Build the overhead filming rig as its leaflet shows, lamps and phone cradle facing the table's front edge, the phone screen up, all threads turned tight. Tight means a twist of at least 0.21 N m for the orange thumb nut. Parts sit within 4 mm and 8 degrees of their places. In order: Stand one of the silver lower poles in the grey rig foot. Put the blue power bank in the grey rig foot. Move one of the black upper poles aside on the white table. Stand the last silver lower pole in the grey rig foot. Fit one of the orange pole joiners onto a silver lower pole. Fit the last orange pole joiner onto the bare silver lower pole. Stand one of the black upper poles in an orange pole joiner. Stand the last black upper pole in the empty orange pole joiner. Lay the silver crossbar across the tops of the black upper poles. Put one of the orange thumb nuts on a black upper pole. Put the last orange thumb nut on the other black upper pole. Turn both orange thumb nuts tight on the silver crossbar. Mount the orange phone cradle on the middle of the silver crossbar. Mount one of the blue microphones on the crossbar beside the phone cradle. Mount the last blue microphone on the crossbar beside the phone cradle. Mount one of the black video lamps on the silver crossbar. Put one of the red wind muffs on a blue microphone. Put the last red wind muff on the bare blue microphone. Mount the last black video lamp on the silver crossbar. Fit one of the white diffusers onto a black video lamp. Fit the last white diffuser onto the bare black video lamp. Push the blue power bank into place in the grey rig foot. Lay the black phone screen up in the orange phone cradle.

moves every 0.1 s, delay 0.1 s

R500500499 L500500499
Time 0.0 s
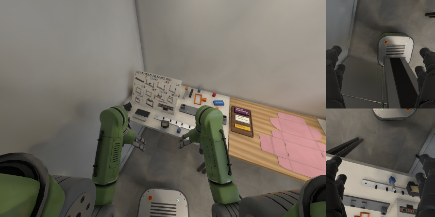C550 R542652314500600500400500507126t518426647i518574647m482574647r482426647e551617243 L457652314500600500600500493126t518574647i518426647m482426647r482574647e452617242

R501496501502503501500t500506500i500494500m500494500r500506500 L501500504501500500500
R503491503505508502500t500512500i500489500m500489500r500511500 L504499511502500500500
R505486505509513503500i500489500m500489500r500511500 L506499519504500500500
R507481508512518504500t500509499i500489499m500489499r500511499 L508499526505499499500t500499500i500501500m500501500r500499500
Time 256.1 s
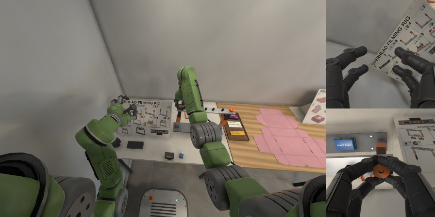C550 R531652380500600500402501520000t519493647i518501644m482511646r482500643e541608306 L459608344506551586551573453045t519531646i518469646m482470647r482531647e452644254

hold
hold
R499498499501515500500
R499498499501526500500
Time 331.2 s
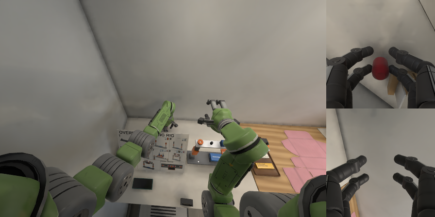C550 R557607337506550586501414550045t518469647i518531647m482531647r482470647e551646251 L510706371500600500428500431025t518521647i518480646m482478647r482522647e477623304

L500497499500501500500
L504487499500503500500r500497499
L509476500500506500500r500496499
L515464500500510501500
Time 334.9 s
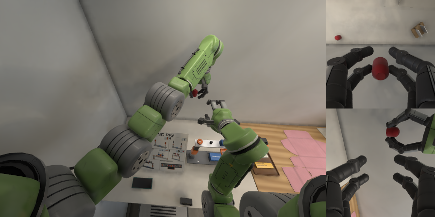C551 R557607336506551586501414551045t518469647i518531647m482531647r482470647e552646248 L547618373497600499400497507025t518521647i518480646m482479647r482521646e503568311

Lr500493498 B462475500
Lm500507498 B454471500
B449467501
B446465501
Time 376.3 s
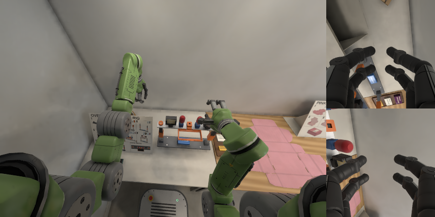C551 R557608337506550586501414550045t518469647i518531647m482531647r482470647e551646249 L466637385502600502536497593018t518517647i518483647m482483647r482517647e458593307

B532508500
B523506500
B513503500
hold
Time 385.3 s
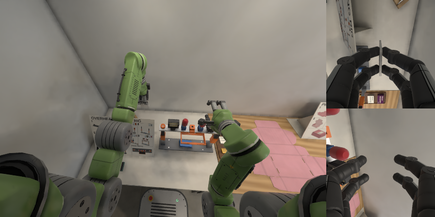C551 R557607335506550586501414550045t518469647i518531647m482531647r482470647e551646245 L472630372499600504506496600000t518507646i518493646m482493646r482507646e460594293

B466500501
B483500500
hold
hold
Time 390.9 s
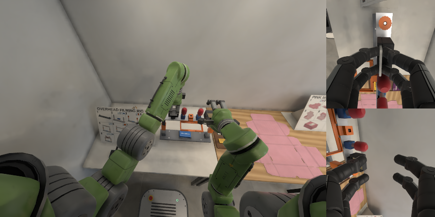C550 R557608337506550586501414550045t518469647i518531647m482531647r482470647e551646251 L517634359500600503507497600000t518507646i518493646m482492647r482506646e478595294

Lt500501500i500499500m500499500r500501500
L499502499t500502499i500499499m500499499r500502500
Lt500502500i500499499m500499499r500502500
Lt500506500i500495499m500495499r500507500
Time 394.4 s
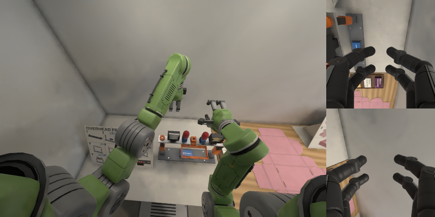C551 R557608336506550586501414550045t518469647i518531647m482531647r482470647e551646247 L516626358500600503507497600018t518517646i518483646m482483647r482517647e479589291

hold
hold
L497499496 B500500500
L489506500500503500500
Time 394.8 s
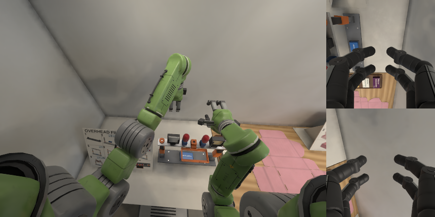C550 R557607336506550586501413550045t518469647i518531647m482531647r482470647e551646249 L516626358500600503507497600018t518517646i518483646m482483647r482517647e478589293

L480517507500506500500
L470526512499509500500
L462531513499511500500
L458532510500512500500
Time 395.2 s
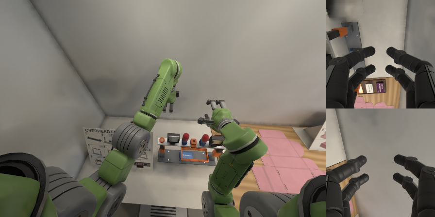C550 R557608337506550586501414550045t518469647i518531647m482531647r482470647e551646251 L507634362500600502517498598018t518517646i518483646m482483647r482517647e475593294

L458532508501512500500
L459531507501512500500
L460532509500512501500
L460533511500512501500
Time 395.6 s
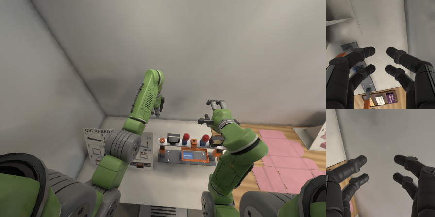C550 R557607337506550586501413550045t518469647i518531647m482531647r482470647e551646251 L487650367501600502537498593018t518517646i518483646m482483647r482517647e465603294

L460533512500512501500
L459533511500512500500
L459532510500512500500
L459532509501511500500
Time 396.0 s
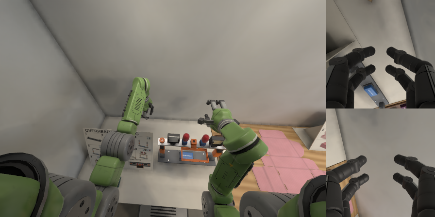C550 R557608337506550586501414550045t518469647i518531647m482531647r482470647e551646250 L469665372501600500553499585018t518517646i518483646m482483647r482517647e458609295

L459532509501511501500
L460532510501512501500
L460532511501512501500
L460532511500512500500
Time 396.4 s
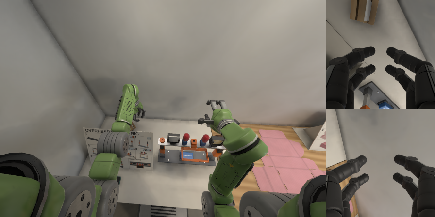C550 R557607337506550586501413550045t518469647i518531647m482531647r482470647e551646251 L454677377501600500566499575018t518517646i518483646m482483647r482517647e454612298

L461531510500512500500
L465527509501510501500
L472521507501508501500
L481514504501506501500
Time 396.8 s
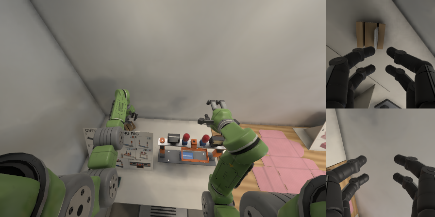C550 R557608337506550586501414550045t518469647i518531647m482531647r482470647e552646250 L438691381501600500577500564018t518517646i518483646m482483647r482517647e447614304

L489507502501503500500
L496503500501501500500e498503501
L499500499e500503500
Le501502500
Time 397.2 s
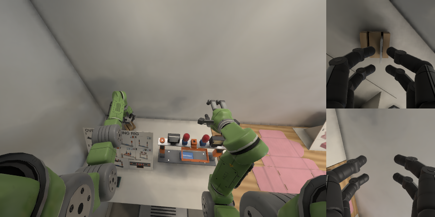C550 R557607337506550586501414550045t518469647i518531647m482531647r482470647e551646251 L434694382501600500580499560018t518517646i518483646m482483647r482517647e444614307

hold
L500501499
L500506500501501499500
L501512500502501498500
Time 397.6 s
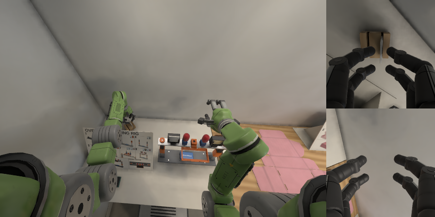C550 R557607337506550586501414550045t518469647i518531647m482531647r482470647e551646251 L434695382501600501580499560018t518517646i518483646m482483647r482517647e444615307

L501514499
L500514499501500499500
L500513499
L501512498
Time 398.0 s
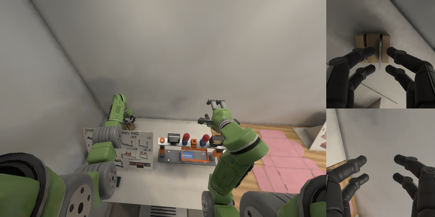C550 R557607337506550586501414550045t518469647i518531647m482531647r482470647e551646251 L434701382503600502580496559018t518517646i518483646m482483647r482517647e443617307

L501507499
hold
hold
Lt500498500i500502500m500503500r500497500
Lt500496500i500504500m500505500r500495500
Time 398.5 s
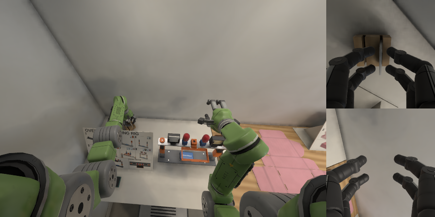C550 R557607337506550586501414550045t518469647i518531647m482531647r482470647e551646251 L434703382503600502580496559018t518517646i518483646m482483647r482517647e443618308

Lt500496500m500505500r500495500
Lt500496500i500504500m500505500r500495500
Lt500496500i500504500m500505500r500495500
Lt500496500i500504500m500505500r500495500
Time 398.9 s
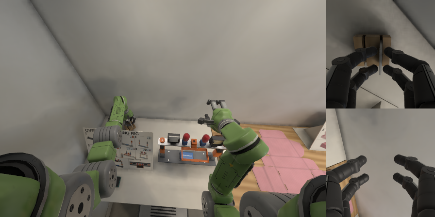C550 R557607337506550586501414550045t518469647i518531647m482531647r482470647e551646251 L434703382503600502580496559008t518512646i518488646m482489647r482511647e443618308

Lt500496500i500504500m500506500r500494500
Lt500496500i500504500m500505499r500494499
L500498499t500495500i500504500m500501499r500499499
L500491499t500499499i500501499m500504498r500496498
L500484499t500491495i500515493m500518492r500483492
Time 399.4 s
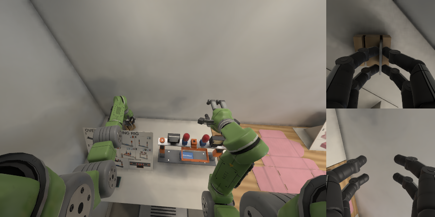C550 R557607337506550586501414550045t518469647i518531647m482531647r482470647e551646251 L434703382503600502580496559001t518508647i518491647m482491647r482509647e443617307

L501480499t500482489i500528483m500530482r500470483
L501480498t500476485i500535477m500537475r500463475
L501479499t500477486i500533478
L500481499r500465476
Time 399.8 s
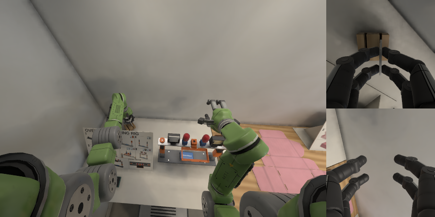C550 R557607337506550586501414550045t518469647i518531647m482531647r482470647e551646251 L434695382503600502580496559000t518506645i518493646m482493646r482507646e444616306

L500488499
L500496499
hold
hold
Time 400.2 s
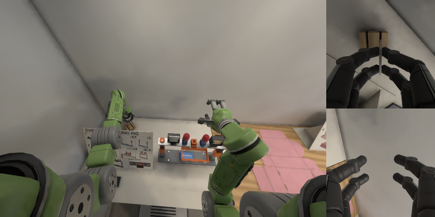C550 R557607337506550586501414550045t518469647i518531647m482531647r482470647e551646251 L434691382503600502580496559000t518506645i518493646m482493646r482507646e444615305

hold
hold
L501498499
L502498499
hold
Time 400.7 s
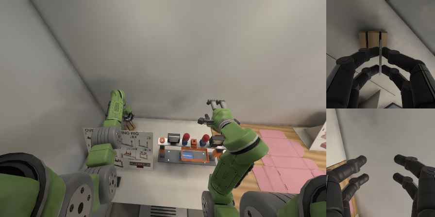C550 R557607337506550586501414550045t518469647i518531647m482531647r482470647e551646251 L434691382503600502580496559000t518506645i518493646m482493646r482507646e444615306

hold
hold
L511492498500498500500
L522484497500496500500
L534475497500493500500
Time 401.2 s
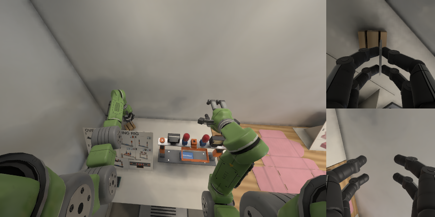C550 R557607337506550586501414550045t518469647i518531647m482531647r482470647e552646251 L438689382503600502579496561000t518506645i518493646m482493646r482507646e446614304

L542470496499492500500
L545467496499491501500
L546468497499491500500
L545468497499491500500
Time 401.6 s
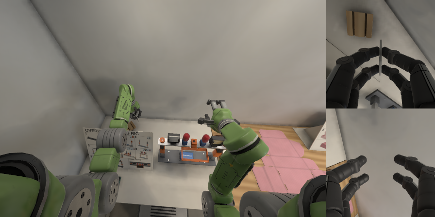C550 R557607337506550586501414550045t518469647i518531647m482531647r482470647e551646251 L455676381502600502571497570000t518506645i518493646m482493646r482507646e454612302

L545467497499491500500
L545468497499491500500
L545468496499492500500
L545468496499492500500
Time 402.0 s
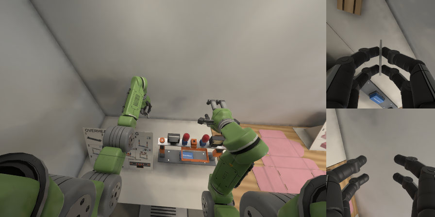C550 R557607337506550586501414550045t518469647i518531647m482531647r482470647e551646251 L475662380501600502561498579000t518506645i518493645m482493646r482507646e462606303

L544467497499491499500
L544467497499491499500
L545468496500491500500
L544468496500491500500
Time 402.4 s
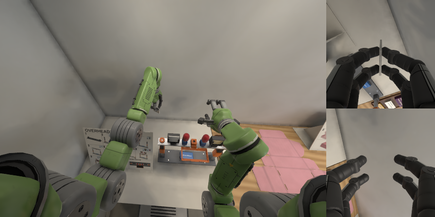C550 R557607337506550586501414550045t518469647i518531647m482531647r482470647e551646251 L492650379501600501551499586000t518506645i518493645m482493646r482507646e469600305

L544468496499492500500
L544467497499492500500
L544468497500491500500
L544468496500491500500
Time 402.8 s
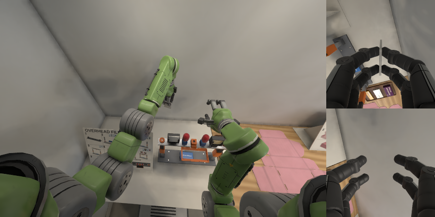C550 R557607337506550586501414550045t518469647i518531647m482531647r482470647e551646251 L513635378500600500538500592000t518506645i518493645m482493646r482507646e482588310

L544467496500491499500
L543467496500491499500
L542468497500492500500
L537472497500493500500
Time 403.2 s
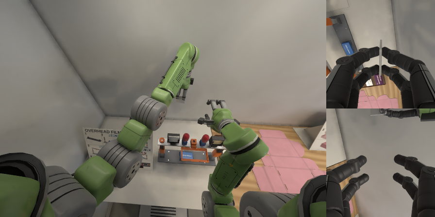C550 R557607337506550586501414550045t518469647i518531647m482531647r482470647e551646251 L530623377500600500527500596000t518506645i518493645m482493646r482507646e491579313

L530477497500494499500
L520484497500496499500
L511489498500497499500
hold
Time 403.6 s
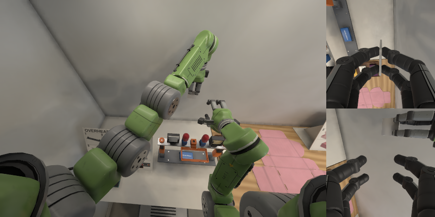C550 R557607337506550586501413550045t518469647i518531647m482531647r482470647e550646251 L545613376500600499518501598000t518506645i518493645m482493646r482507646e500566315

L499498499
hold
hold
hold
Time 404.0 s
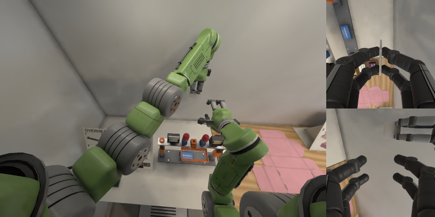C550 R557607337506550586501414550045t518469647i518531647m482531647r482470647e551646251 L546612376500600499517501599000t518506645i518493645m482493646r482507646e500566315

hold
L497499498
hold
L497499498
hold
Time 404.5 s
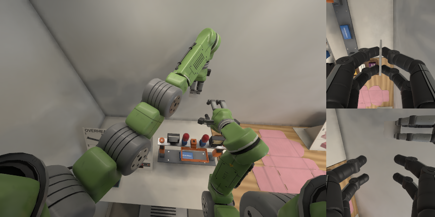C550 R557607337506550586501414550045t518469647i518531647m482531647r482470647e551646251 L545612376500600499517501599000t518506645i518493645m482493646r482507646e500566315

hold
hold
B497499500
L498499498 B490495500
B478490500
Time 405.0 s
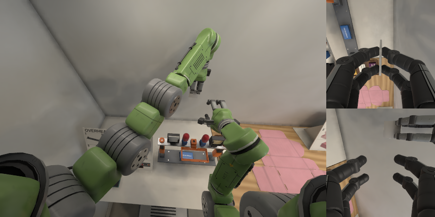C551 R557607337506550586501414550045t518469647i518531647m482531647r482470647e551645249 L545612376500600499517501599000t518506645i518493645m482493646r482507646e501566313

B467485500
B457481500
B450477500
B444474500
